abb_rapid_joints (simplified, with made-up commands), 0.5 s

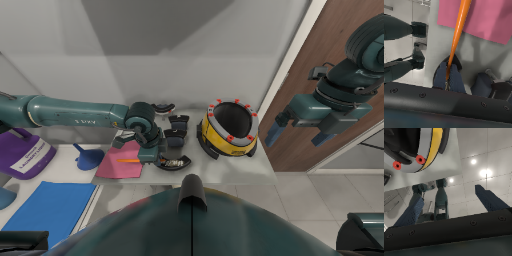R joints 112 70 -89 134 -69 100 -114, 302 -252 225, 0 0 -100, 0 -100 0, 110. L joints 89 41 -102 126 -98 80 -5, 339 123 60, 0 0 -100, 100 -1 0, 10. Torso joints 431. Base. Head 0 47. Camera 109 0 478, 68 0 -73, 0 -100 0
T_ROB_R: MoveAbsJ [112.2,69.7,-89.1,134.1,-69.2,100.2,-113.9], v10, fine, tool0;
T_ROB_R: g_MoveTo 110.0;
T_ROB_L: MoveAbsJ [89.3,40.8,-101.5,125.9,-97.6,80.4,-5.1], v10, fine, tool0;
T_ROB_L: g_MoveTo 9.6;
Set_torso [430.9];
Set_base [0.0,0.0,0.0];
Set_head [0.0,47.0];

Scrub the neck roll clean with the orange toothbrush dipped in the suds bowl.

T_ROB_R: MoveAbsJ [112.3,69.7,-89.1,134.1,-69.1,100.2,-113.9], v10, fine, tool0;
T_ROB_L: MoveAbsJ [88.1,29.2,-99.9,120.7,-97.2,81.5,1.4], v150, fine, tool0;
T_ROB_L: g_MoveTo 0.0;
Set_base [-0.1,-0.2,0.0];
Set_head [0.0,46.9];
